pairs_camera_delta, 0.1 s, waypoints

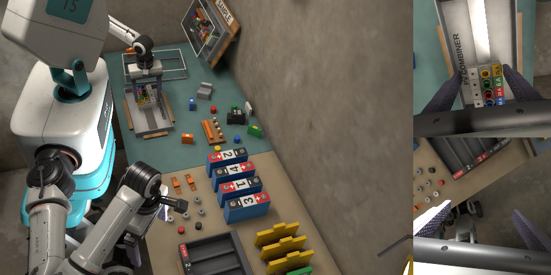R -146 258 992, -6 66 75, -40 67 -63, 128. L -248 -172 1630, -5 66 75, -95 20 -24, 85. Base. Camera 1187, 6 -66 -75

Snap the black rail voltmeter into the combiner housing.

R: position x=+0 y=-1 z=+1 | L: position x=+51 y=-4 z=-19 rotation rx=+0.0 ry=+0.2 rz=+0.3 grip=+3 | base forward=+0 left=+0 turn_left=+0.0
